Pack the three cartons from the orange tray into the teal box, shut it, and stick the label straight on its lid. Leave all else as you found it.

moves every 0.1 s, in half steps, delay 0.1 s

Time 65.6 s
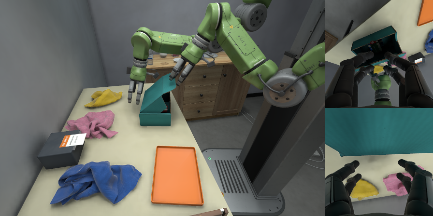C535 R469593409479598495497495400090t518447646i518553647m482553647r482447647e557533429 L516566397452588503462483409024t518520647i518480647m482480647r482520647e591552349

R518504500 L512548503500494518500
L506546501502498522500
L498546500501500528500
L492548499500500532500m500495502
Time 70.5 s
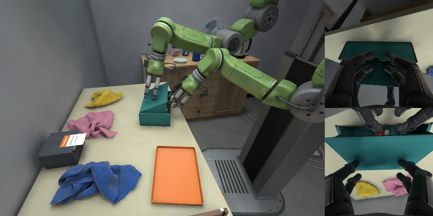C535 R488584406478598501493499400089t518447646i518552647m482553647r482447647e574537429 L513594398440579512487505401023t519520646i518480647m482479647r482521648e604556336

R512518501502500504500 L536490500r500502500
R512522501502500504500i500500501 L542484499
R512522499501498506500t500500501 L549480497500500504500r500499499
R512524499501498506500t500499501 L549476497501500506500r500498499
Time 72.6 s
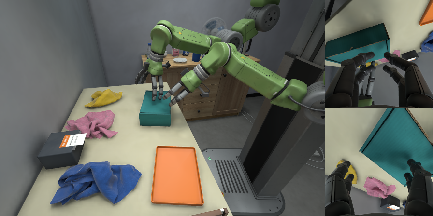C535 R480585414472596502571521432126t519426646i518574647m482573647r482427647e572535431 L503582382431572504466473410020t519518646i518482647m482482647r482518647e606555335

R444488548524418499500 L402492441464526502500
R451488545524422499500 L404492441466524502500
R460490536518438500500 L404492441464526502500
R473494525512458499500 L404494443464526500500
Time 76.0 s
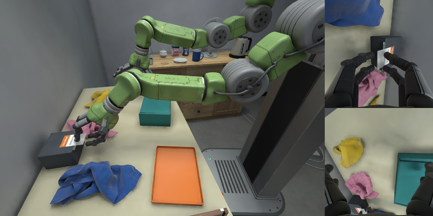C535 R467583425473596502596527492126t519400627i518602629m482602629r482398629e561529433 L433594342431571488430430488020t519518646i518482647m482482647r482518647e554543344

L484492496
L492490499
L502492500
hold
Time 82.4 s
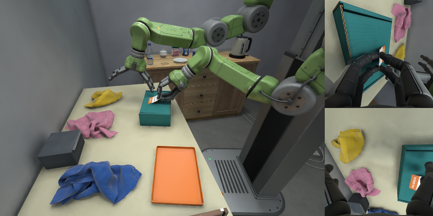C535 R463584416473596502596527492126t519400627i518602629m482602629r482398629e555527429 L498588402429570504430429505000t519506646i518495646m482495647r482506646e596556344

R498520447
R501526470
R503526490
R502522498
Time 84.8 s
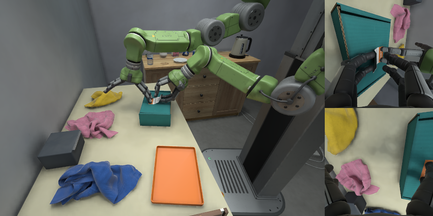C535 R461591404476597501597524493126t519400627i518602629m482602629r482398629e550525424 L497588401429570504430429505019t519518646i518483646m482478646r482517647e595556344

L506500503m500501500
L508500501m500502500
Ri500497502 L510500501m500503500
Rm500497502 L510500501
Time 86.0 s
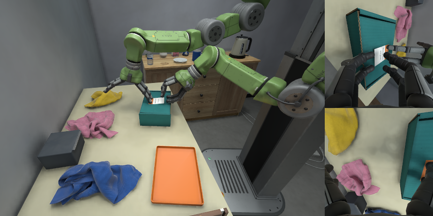C535 R461591404476597501597524492126t519400627i518603628m482604627r482398629e550525424 L506588401429570505430429505019t519518646i518482647m482482646r482518647e600556340

Ri500496503
Rm500495504
Ri500496503
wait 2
L500502500
hold
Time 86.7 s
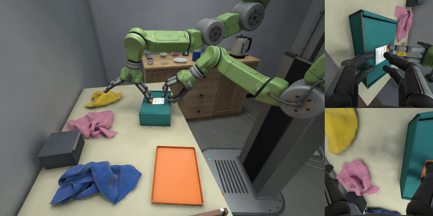C535 R461591404476597501597524493126t519400627i518602628m482603628r482398629e550525424 L506588401429570505430429505019t519518646i518482647m482482646r482518647e600556340

Rm500495504
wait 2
R502498502t500502502m500496503r500502502 L492492499500500496500
R502482504t500505504i500494505m500493505r500506505 L482482496501500494500
R500470518t500507505i500491507m500491507r500509507 L472476495499500492500
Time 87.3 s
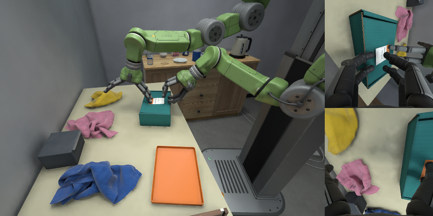C535 R461591404476597501597524492126t519400628i518602629m482602629r482398629e550525424 L506588401430571505429430505019t519518646i518482647m482482646r482518647e599556340

R502464536t500499500i500499500m500501500r500500499 L464476496499500490500
R502476569i500503497r500497497 L444486500500500486500
R502492591500498502500t500496497 L425500504498500484500
R501512583 L417510505498500484500
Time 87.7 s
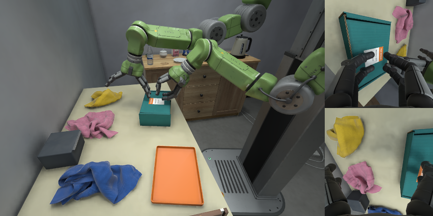C535 R461585411473596502596527493126t519402630i518598632m482599632r482402632e553526428 L498584400436576505424435505019t519518646i518482647m482482646r482518647e593555346

R499524558m500500499 L425518504500500484500
R501530528i500501499 L456526499499500490500
R501528508502500500500 L490528497
R504516498 L521520496
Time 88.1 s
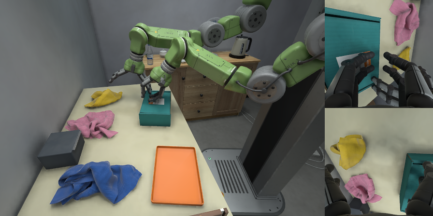C535 R460590425473596501596527493126t519401628i518600630m482600630r482401630e554528433 L483589401444583503417444506019t519518646i518482647m482482646r482518647e580552354

L537510496
L541506497i500498500
Ri500501499 L540506499i500497500m500497501
Ri500502499 L542504499i500496501
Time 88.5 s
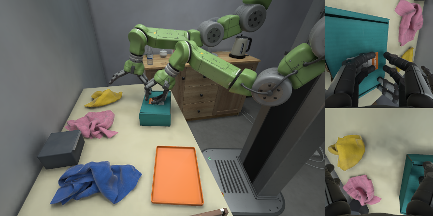C535 R461590424474597502596526494126t519401628i518599631m482599631r482401630e553528433 L488591400444583504418444506017t519518646i518485646m482484646r482518647e584553352

L543502497i500495501
Rm500501499 L539496496m500495502
L528488499i500494502m500495502
L497478506m500495502
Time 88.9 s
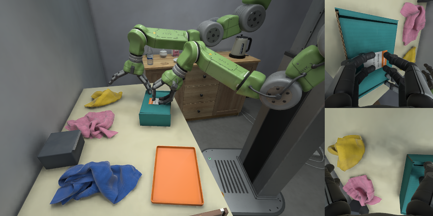C535 R460590425475597502596526494126t519401628i518600630m482600630r482401630e553528433 L496591400444583504417444506019t519518646i518483646m482483646r482518647e589554349

Ri500501499 L462472516i500501500m500499500
L435480523m500502499
L427494524
L452512517
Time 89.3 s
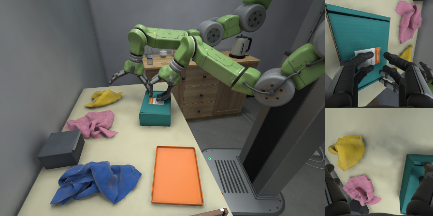C535 R460590425474597502596526494126t519401628i518600630m482599630r482401630e553528433 L490587402444583504417444506021t519518646i518481647m482480647r482518647e584552353

Rm500501499 L481524506
L512524499
Rm500501499 L528512497
L538508498
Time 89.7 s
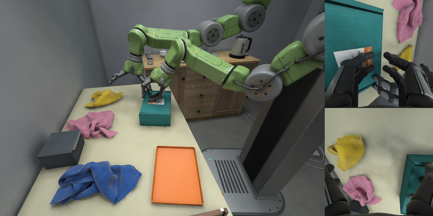C535 R460590425475597502597525494126t519401628i518600630m482600630r482401630e553528433 L484590404444583503417444506019t519518646i518483646m482483646r482518647e579551356

L543506497
L543504497i500497501m500497501
Rm500502499 L543504497
L541500497i500496501m500496501
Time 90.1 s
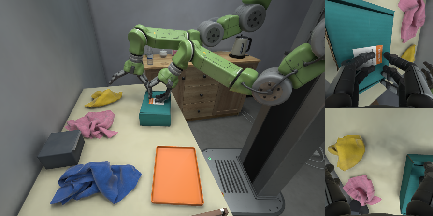C535 R460590425474597502596526494126t519401628i518600630m482600630r482401630e553528433 L492591404444583504418444506017t519518646i518484646m482484646r482518647e585553353

L537494496i500495502
L525480497m500495502
L510472499i500498501m500498501
Rm500500499 L502478500i500501499m500501500
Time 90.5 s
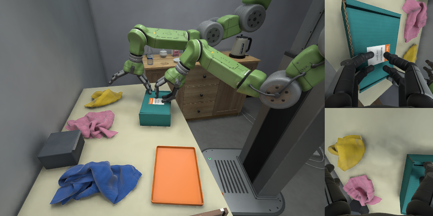C535 R460590425474597502596526494126t519401628i518600630m482601630r482401630e553528433 L499589403444583504418444506021t519518646i518480647m482481647r482518647e589554350

Li500502499
hold
hold
R504492498t500498499i500503498m500504497r500497498 L505488489t500506501i500495500m500495500r500506500
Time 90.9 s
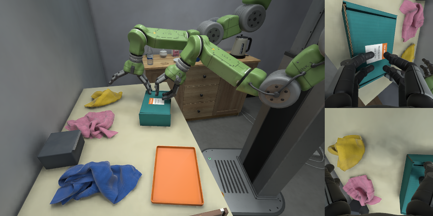C535 R460590425474597502596526494126t519401628i518600630m482599630r482401630e553528433 L499587403444583504417444506020t519518646i518482647m482481647r482518647e589553350

R506470501i500504497m500505496 L509476475t500512501i500489500m500489500r500512500
R510438503501500508500m500504497 L513458453t500516500i500484500m500484500r500516500
R521416508501500512500i500500499m500501499 L519444436t500515500i500485500m500485500r500515500
R542418519502500522500t500500499i500499500e524498505 L525432424e521506476
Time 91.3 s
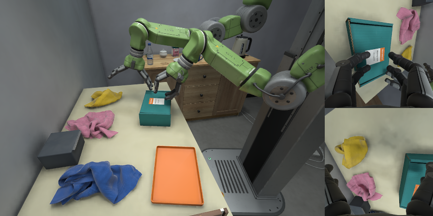C535 R461582425471596502596529494126t519399628i518603628m482603628r482398628e555528433 L500581397444583504417444506046t519532647i518469647m482469647r482531647e591553348

R563432533503502530500 L525430422t500504500
R572446538502502536500 L523434424
R570454540502502536500i500503498 L520440434
R553466532503502528500 L514456451i500499500
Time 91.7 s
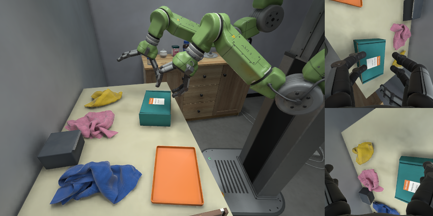C535 R475567433448586503585552493126t519400627i518600630m482602629r482397628e581534437 L506565380444583504418444506059t519538647i518463647m482462647r482537647e597553342

R536478520502500518500 L508474469
R517490510501500508500 L502488484
L501496494
hold
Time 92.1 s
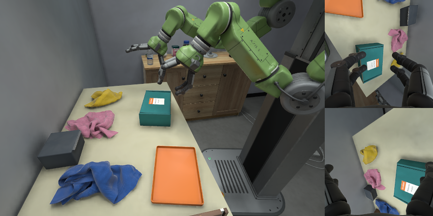C535 R479564436441581504581559494126t519400627i518602629m482602629r482397628e589536438 L507562375444583504417444506060t519538647i518462647m482462647r482538647e597553341

hold
hold
hold
L504498500
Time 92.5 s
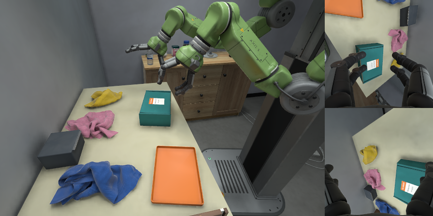C535 R479564436442581504581559494126t519400627i518602629m482602629r482397628e589536438 L507562375444583504417444506060t519538647i518462647m482462647r482538647e597553341

hold
hold
hold
hold
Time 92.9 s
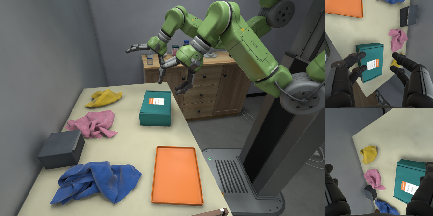C535 R479564436442581504581558494126t519400627i518602629m482602629r482397628e589536438 L507562375444583504417444506060t519538647i518462647m482462647r482538647e597553341

hold
hold
hold
hold
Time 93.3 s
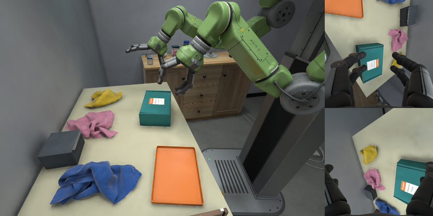C535 R479564436442581504581559494126t519400627i518602629m482602629r482397628e589536438 L507562375444583504417444506060t519538647i518462647m482462647r482538647e597553341

L502498498
done
